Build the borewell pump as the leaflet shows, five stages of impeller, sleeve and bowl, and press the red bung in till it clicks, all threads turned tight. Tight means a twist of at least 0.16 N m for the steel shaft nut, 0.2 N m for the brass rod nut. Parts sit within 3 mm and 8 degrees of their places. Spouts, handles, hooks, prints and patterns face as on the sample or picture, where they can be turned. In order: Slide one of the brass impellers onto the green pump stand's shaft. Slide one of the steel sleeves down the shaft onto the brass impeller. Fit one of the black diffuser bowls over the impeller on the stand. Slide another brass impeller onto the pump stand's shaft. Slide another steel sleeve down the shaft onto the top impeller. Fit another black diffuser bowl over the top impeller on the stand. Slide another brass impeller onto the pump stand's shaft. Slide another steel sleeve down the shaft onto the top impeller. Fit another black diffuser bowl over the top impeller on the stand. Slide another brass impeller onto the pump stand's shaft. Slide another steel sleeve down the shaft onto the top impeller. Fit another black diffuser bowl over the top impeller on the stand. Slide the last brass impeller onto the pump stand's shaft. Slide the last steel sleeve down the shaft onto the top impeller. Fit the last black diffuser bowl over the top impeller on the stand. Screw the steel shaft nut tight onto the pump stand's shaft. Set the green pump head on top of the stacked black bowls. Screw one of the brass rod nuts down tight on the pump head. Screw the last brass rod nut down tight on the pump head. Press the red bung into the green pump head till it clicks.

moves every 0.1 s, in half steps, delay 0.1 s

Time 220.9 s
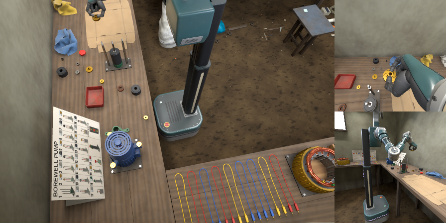C565 R412732499489587451402500522005t518533606i519560608m507545562r490543556l478542551e491738566

hold
hold
hold
hold
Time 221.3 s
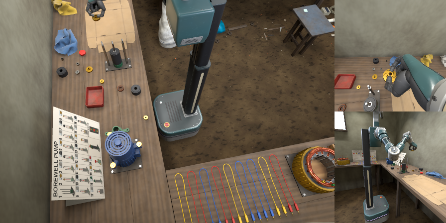C565 R412732500489587451402500522005t518533606i519560608m507545562r490543556l478542551e491738566

R507502496500498500500
R512508493500494500500
R522518489500488500500
R528528485500482500500
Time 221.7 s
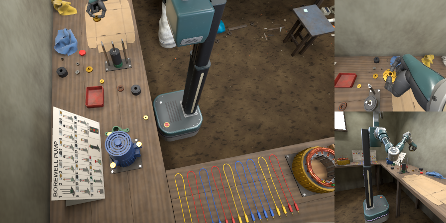C565 R414734499492587451402500517005t518533606i519560608m507545562r490543556l478542551e493739566

R535538481500476500500
R540544478500470500500
R542548477498468501500
R540548478498470501500
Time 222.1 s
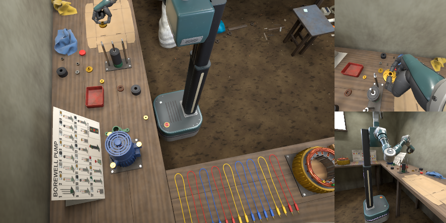C565 R422743495501587450400500498005t518533606i519560608m507545562r490543556l478542551e503742566

R535542481500474500500
R528532485500478500500
R520520490500484500500
R515512493500490500500
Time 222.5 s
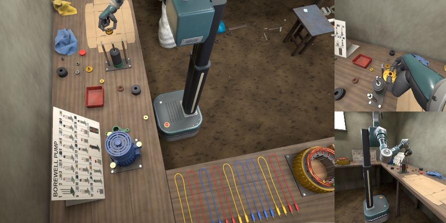C565 R428751492509587451402500482005t518533606i519560608m507545562r490543556l478542551e508742567

hold
hold
R502498499
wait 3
R504500491
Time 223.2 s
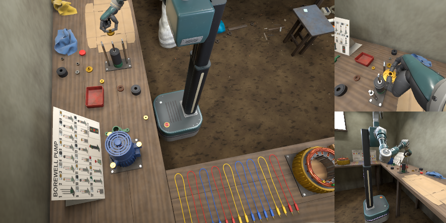C565 R429751492510587451402500480005t518533606i519560608m507545562r490543556l478542551e509742567

R505502481500502500500
R508504467500504500500
R509508457501506502500
R507512458501506502500
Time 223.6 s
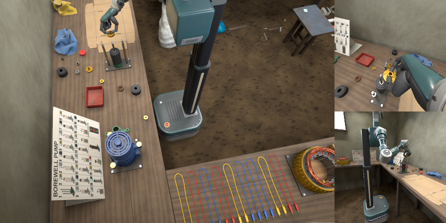C565 R429752488509587451402500482005t518533606i519560608m507545562r490543556l478542551e507744564

R507514465500506500500
R506516480
R504518491t502506497
R502520496
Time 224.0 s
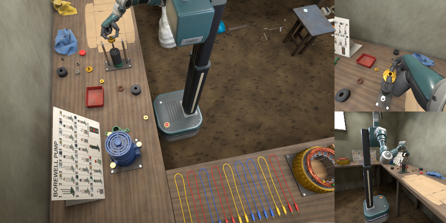C565 R430756482508587451401500485005t518533606i519560608m507545562r490543556l478542551e508748561

R503522498
R503524498
R502526499
R502534499
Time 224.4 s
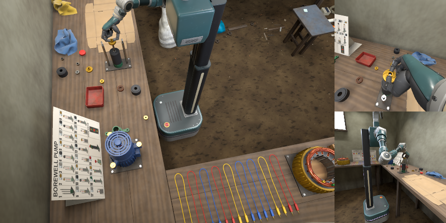C565 R430761482508587451401500485005t519533606i519559608m507545562r490543556l478542551e510749560

R502542499
R503548498
R503550498
R503544498
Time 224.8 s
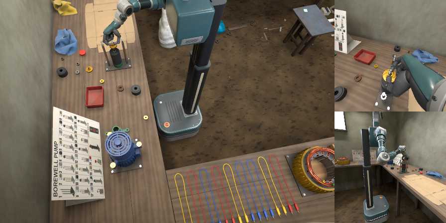C565 R430769482508587451401500485005t519533606i519559608m507545562r490543556l478542551e515750558

R502534499
R502524499
R503516498
R502512499
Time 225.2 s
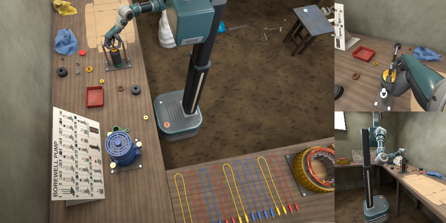C565 R430776482508587451401500485005t520533606i519559608m507545562r490543556l478542551e517751557

R502508499
hold
hold
Rt500503499i500496498
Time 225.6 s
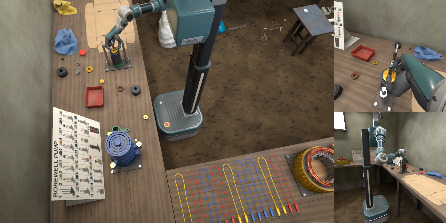C565 R430777482507587451401500485005t520533606i519559608m507545562r490543556l478542551e517751557

Rt499500500i500499500
Rt500499500i500501500
Rt500498500i500502500
Rt500497500i500503500
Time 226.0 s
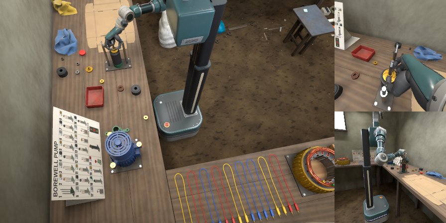C565 R430777482507587451401500485006t520531606i519560607m507545562r490543556l478542551e517751557

Rt500497500i500503500
Rt500497500i500504501
Rt500497500
hold
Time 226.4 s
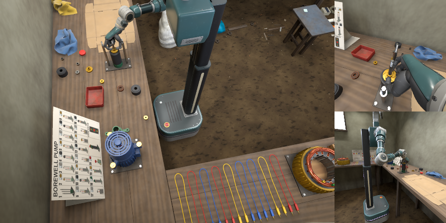C565 R430777482508587451401500485011t520528606i519563607m507545562r490543556l478542551e517751557

Ri499502501
hold
R502498496
R502498499t500502500i500502501
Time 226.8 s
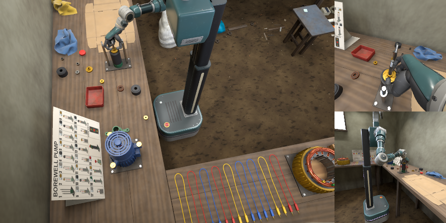C565 R430777482508587451401500485013t520527606i519564608m507545562r490543556l478542551e517751557

R499496503
R499494510i500501500
R500492519m500499502r500499502l500499501
R498490527t498500500i499499499m500498507r500498503l500499504
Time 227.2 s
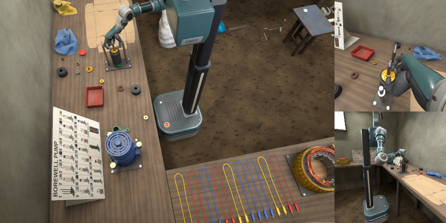C565 R430776484508587451401500485012t520529606i519566608m507545563r490543557l478541551e517749559

R494488536m500498507r500497505l500499503
R495488538m500499507r500499506l501499505
R496490535m500500505l500500503
R498494527m500501504r500500504l500500503
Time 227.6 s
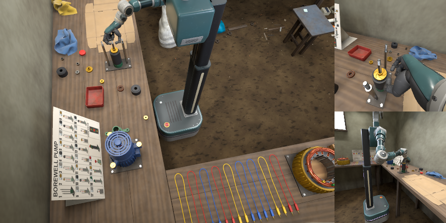C565 R429774492508587451401500485010t518529606i518565607m507543571r490541563l478540556e518744564

R499496517l500500502
R500496507r500500502
R501498502r500500501
Rl501500501
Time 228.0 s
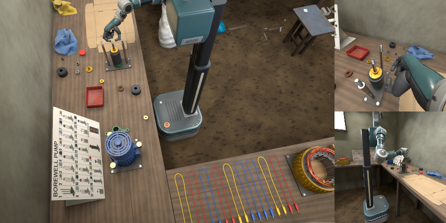C565 R428774495508587451401500485011t518529606i518565607m507544574r490540566l478540558e519743566

hold
Rl501499501
Rt499499502i499501503
Rt500493509i498509511
Rt501479517i497524517
Rt500468515i498533513
Rt498468508i500527506
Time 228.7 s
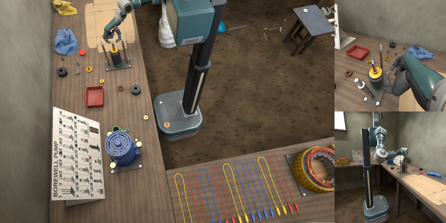C565 R428774495508587451401500485032t519516620i515582623m507544574r490540566l479539559e519743566

Ri501517499
Rt498490498
hold
hold
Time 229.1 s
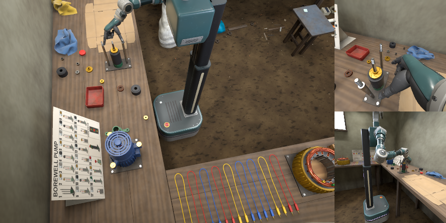C565 R428774495508587451401500485070t516489623i515605624m507544574r490540566l479539559e519743566

Rt499499500
hold
hold
hold
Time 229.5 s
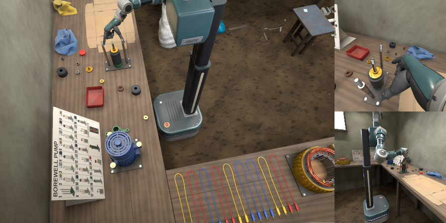C565 R428774495508587451401500485072t515487623i515606624m507544574r490540566l479539559e519743566

R493502500t500510502i500495502
R483508499t500512502i500489502
R464514498500498500500t500511501i500489501
R447520497t500510500i500488500
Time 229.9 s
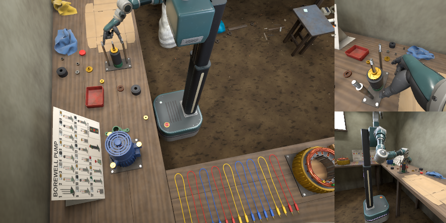C565 R426775495508587451401500485058t515497625i515597626m507544574r490540566l479539559e515744565

R429530494500496500500t500509499i500490499
R416536492500496500500t500510500i500488500
R407538488501494502500t500511500i500487500
R404536483501494502500t500511500i500487500
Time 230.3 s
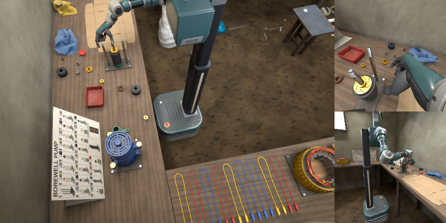C565 R410781494510586451402501482040t515509625i515583625m507544574r490540566l479539559e500747560

R404536481501494502500t500510500i500488500
R405536482t500509500i500493500
R405536485501496502500t500509500i500496500
R404534488t500500499i500498500
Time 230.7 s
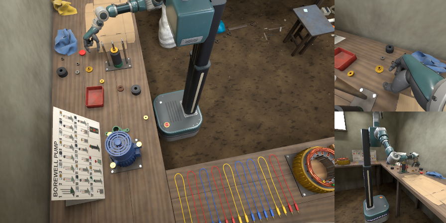C565 R390789490512587451403500478021t515521625i515570625m507544574r490540566l479539559e482750549

R403534491501498502500t500504499i500492499m500500499r500500499l500500499
R409534492t500503500i500498500m500500501r500500501l500500501
R423530493t500506499i500497499m500499500r500500499l500500499
R440524494t500500501i499502500m500500501r500500501l500500501
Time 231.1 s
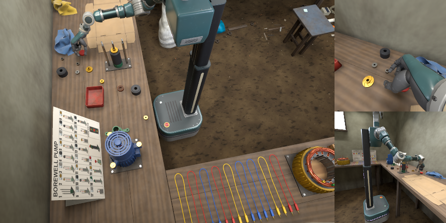C565 R370796489513587452403500475014t515525624i516566625m507544574r490540566l479539559e466747535

R458516497501500502500t500501500i500499500
R475508497t501505499i501494499m500500499r500500499l500500499
R490502499t500501500i500501501m499500500r500500499l501500500
Rt500499500r500501500
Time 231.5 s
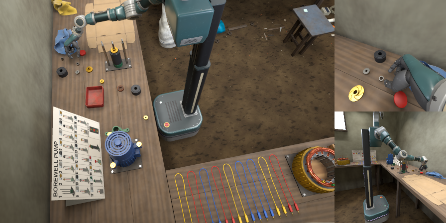C565 R361800488512587452403500475010t515529624i516563624m507544574r490540566l478539559e459745529

Rm500500501r500500501l500500501
hold
hold
R506504494
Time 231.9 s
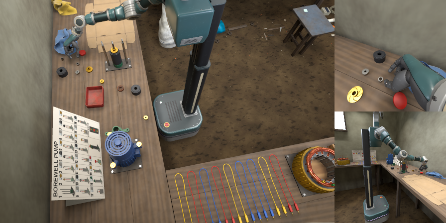C565 R361800488512587452403500475014t515527624i515567626m507544574r490540566l478539560e459745529

R508508490
R515516482
R517522478
R518528475
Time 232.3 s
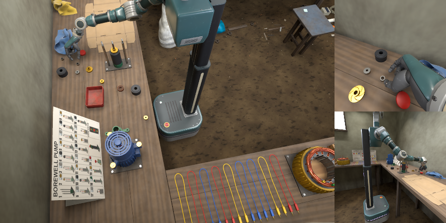C565 R363803485512587452403500475014t515527624i515567626m507544574r490540566l478539560e461747528

R514528480
R511526487
R508518493
R505512497
